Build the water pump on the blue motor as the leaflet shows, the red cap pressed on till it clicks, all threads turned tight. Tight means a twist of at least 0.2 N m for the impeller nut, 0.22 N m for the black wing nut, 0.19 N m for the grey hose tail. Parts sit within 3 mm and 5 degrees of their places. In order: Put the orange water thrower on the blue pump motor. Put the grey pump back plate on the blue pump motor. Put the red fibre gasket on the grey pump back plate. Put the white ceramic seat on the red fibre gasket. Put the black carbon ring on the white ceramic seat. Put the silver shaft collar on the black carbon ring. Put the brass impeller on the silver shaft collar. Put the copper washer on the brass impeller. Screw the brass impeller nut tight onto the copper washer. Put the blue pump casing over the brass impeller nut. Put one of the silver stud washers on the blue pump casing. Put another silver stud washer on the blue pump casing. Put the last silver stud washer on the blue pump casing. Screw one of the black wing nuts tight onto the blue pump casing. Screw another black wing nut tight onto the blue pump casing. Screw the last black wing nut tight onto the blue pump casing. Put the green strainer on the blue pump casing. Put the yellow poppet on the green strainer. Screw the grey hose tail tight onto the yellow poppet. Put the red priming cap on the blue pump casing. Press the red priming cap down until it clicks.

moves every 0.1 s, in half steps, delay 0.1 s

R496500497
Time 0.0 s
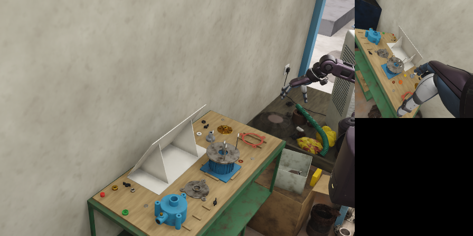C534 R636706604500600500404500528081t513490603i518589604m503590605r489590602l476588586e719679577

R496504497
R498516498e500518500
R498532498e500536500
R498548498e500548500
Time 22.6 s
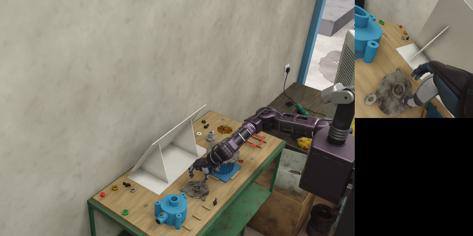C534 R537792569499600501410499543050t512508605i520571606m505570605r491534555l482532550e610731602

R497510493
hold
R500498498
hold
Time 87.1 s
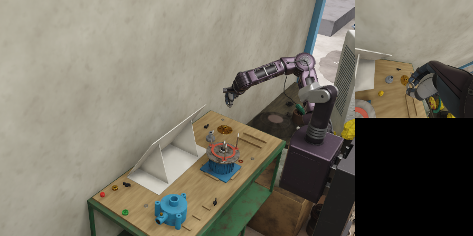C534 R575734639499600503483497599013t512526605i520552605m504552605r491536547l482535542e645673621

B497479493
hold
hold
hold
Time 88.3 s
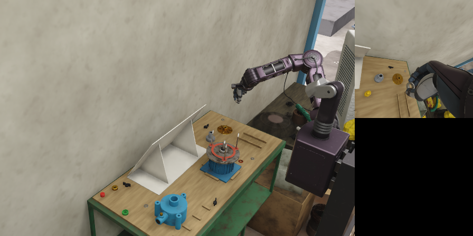C534 R584733646499600503485497599013t513526604i520551605m504551605r491536547l482535542e653673628

R488518467500482500500
R477530447500472500500
R472538434500466500500
R469542427500462500500
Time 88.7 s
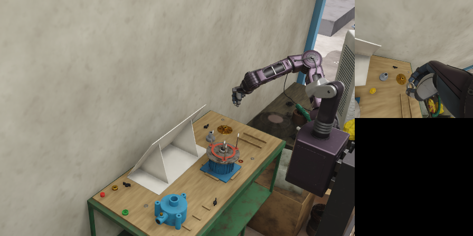C534 R582737641499600503475497597013t513526604i520551605m504551605r491536547l482535542e652673628

R471542427500460500500e472506499
R471544427500460500500t500512497i499494498m501494497e468506498
R471544425498460500500
R469544425498460500500e463532511
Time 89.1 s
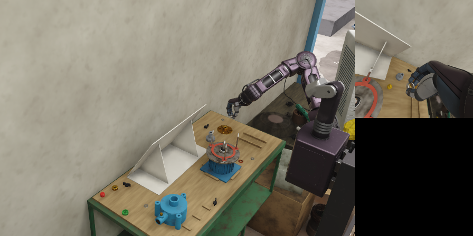C534 R576746627499600503450496586013t512526604i520551605m505551605r491536547l482535542e646675628

R470542431500462502500e465538514
R475538438500466502500
R477530447500470500500
R481522458500478500500
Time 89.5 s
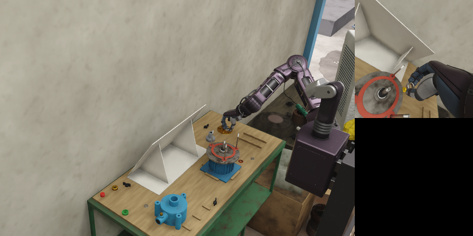C534 R570754613498600502429497570013t512526605i520551605m506552605r491536547l482535542e638681629

R488518467500484500500
R493510480
hold
R500498498
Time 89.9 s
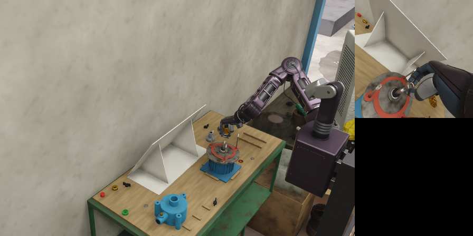C534 R567758607498600502421497561013t512526605i520551605m506552605r491536547l482535542e634683629

hold
Rt502512497
R500504498500500498500
R499512496503500493500
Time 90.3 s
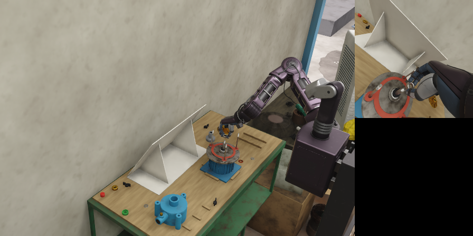C534 R567758607498600502421497561013t512526605i520551605m506552605r491536547l482535542e634683629

R499520494506500491500
R499524494
R501526496
R502528498
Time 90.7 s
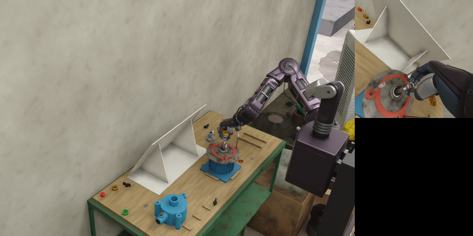C534 R567762606502600505421499561013t513526605i520551605m506551605r491536547l482535542e630684628

R500528498
R498530498e486516501
R498532498e484516501
R501534496
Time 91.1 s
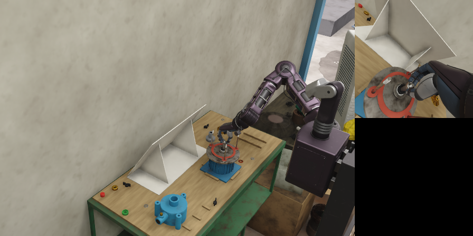C534 R567767607502600505421499561013t513526605i520551605m506551605r491536547l482535542e628688629

R501530496t501506498i499497499m500497499
R500518498t500501500i500499500m500499500
R500506498t500498500i500502500m500502500
Rt500496500i500504500m500504500
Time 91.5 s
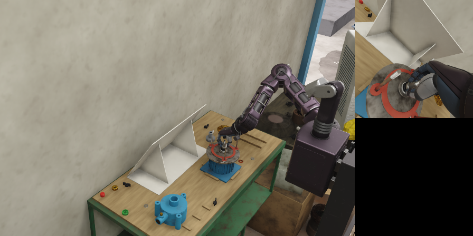C534 R567773606502600505421499561014t513525605i520551605m506552605r491536547l482535542e625691629

Rt500494500i500507500m500507500r500500501l500499501
Rt500496499r500497503l500498504
R498500498t500499499i500503500m500503500r500499505l500499503
Rr500499503l501498503
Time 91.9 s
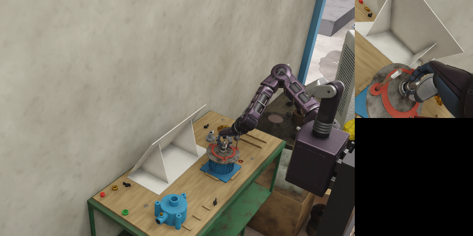C534 R567773606502600505421499561026t513519605i520558605m506558605r492535548l482534544e625691629

Rr500500502l501499504
R500496498r500500502
R501476496r500500502
R502454498t500497500i500503500m500503500r500500502
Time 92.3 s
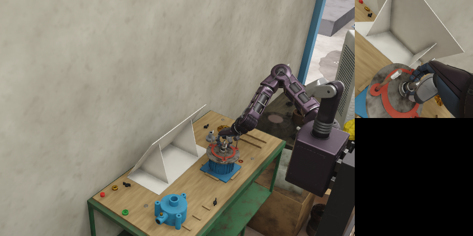C534 R567773607502600505421499561026t513520604i520559605m506559605r492534552l482532548e625691629

R502428511r500500502l500500501
R505424527e559472513
R512456557e569506531
R517504585498500500500r500500501e572548548
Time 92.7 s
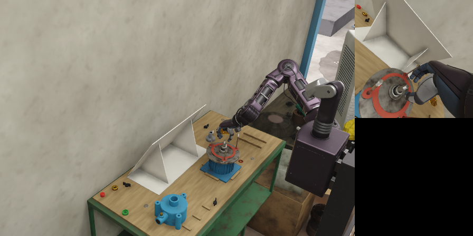C534 R567761609502600505421498561031t513517604i520561605m506561605r492534555l482532550e632685630

R518534599e572572552
R518544601498500502500e567574543
R516544599e565570535
R516544597500500502500e558564525
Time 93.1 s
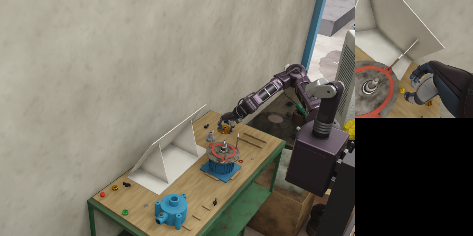C534 R571765628502600503421500561032t513517604i520561605m506562605r492534556l482532550e646697639

R518544597500500502500e548546515
R518544597498500502500
R518542597e531538508
R518542599e527542507
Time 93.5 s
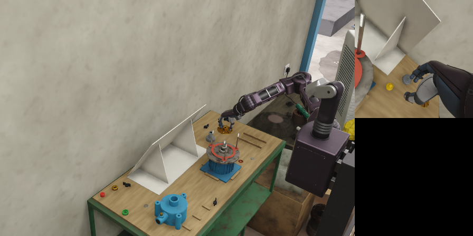C534 R574774648501600501421500561032t513517604i520561605m506562605r492534556l482532550e655707643

R518544599500500502500
R518542597498500502500
R517542595
R516540590
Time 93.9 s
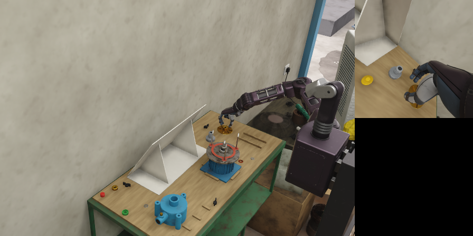C534 R578783668500600500421501561032t513517604i520561605m506562605r492534556l482532550e658714644

R515536582
R513528570
R510520553
R506516536
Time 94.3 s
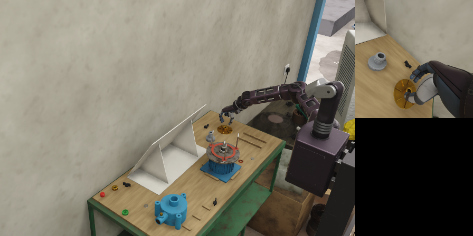C534 R581791685500600499421501561032t513517604i520561605m506562605r492534556l482532550e655720644

R503508519
R501502506502500500500
R500498498
hold
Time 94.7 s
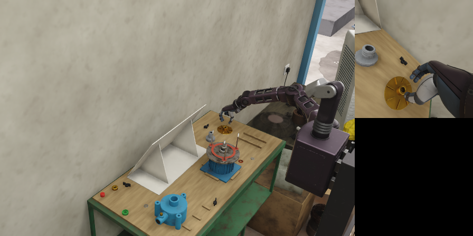C534 R582793691500600500421500561032t513517604i520561605m506562605r492534556l482532550e652723643

hold
hold
R500520498
R500542500e482522497
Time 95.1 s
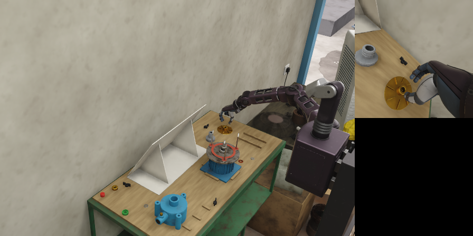C534 R582793691500600500421500561032t513517604i520561605m506562605r492534556l482532550e652723643

R500548500
R500538498
R501522496
R501510496t500504500i500496500m500495500
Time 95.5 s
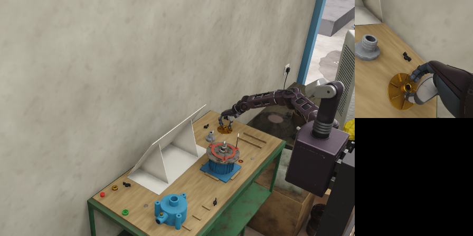C534 R582802691500600500421500561032t513517604i520561605m506562605r492534556l482532550e649728643

R501504496
Ri500496501m500495500
Rt500503501i500496501m500495500
R500500498t500498500i500495500m500495500
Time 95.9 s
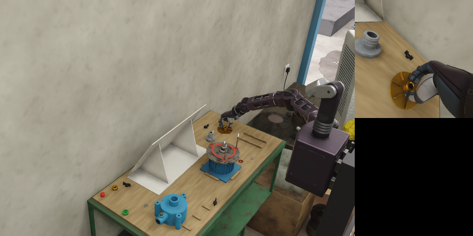C534 R582803691500600500421500561025t513520604i520558605m506557605r492534556l482532550e649729643

Rt500498500i499493499m500495500
Ri499493500m500499500
Ri500496500
Rt501507499i500498499m499497499r500500499
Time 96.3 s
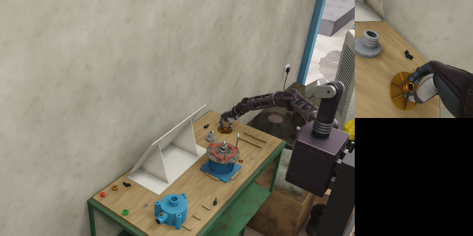C534 R582804691500600500421500561021t512518604i520552606m506552606r492534556l482532550e649729642

Rt501512498i499497498m499495498r500500497l501500498
Rt501509498
Rt501509498i499496498m500496498l501500498
Rt500511498i499494498m500495498r500500498l501500498
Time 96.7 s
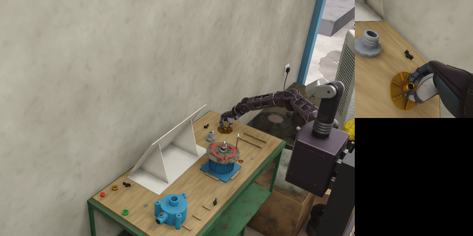C534 R582804691500600500421500561019t513520604i520552605m505551605r492534553l483532548e649729642

Rr500500498
R501496496t500512497i499493498m500494497r500500498l500500498
Rr500500498l500500498
R501496496t501512497r500500498
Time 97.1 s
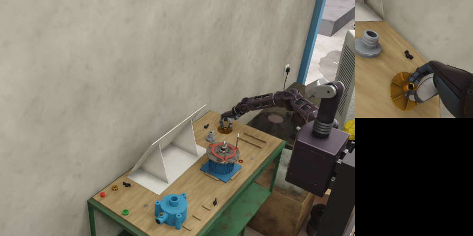C534 R582804691500600500421500561018t512521604i520551605m505551605r492534551l483532546e649729642

hold
Rt501513497m499493498r500501498l500501499
Rt501514497
R499484494m500493497l500501499
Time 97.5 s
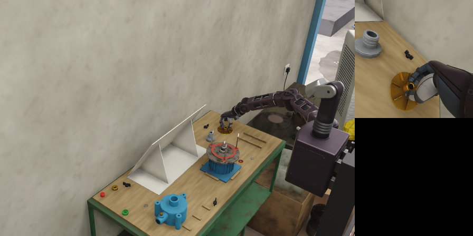C534 R582804691500600500421500561018t512521604i520551605m505551605r492534549l482533544e649729643

R498464487t501514496r499501499l500501499
R497446471t501515496m500492496
R492434444t501516496i499493498l500501499e537456507
R488430422t501517495i499492497m499491496r500501499e544458506
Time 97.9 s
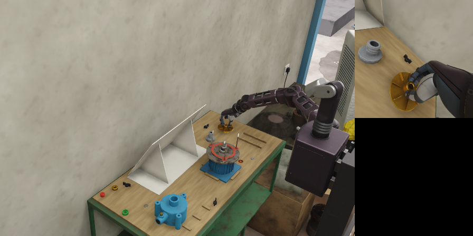C534 R581797688500600500421500561017t512521604i520551605m505551605r491535548l482534543e651725643

R484430410e534460502
R483434405e524462500
R484440403i498493498e516468499
R484438403e513470498
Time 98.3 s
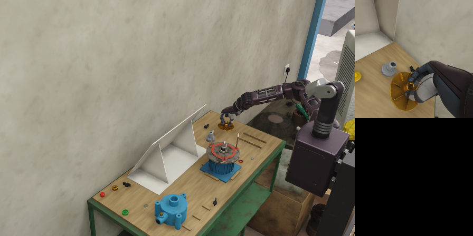C534 R578784671500600501421500561017t512521604i521550605m505551605r491536547l482535543e658716644

R484438403e507470497
R484438403e496472497
R484440403e489470496
R483440405e481466494
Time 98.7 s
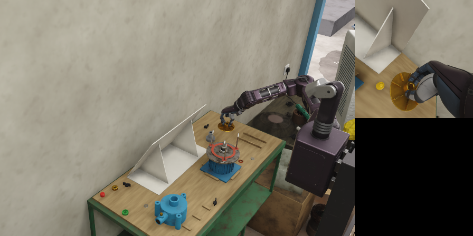C534 R575772652500600501421499561017t512521604i520551605m505551605r491536547l482535543e659711643

R483440405
R484438403
R484442403e462454487
R484450401e454452483
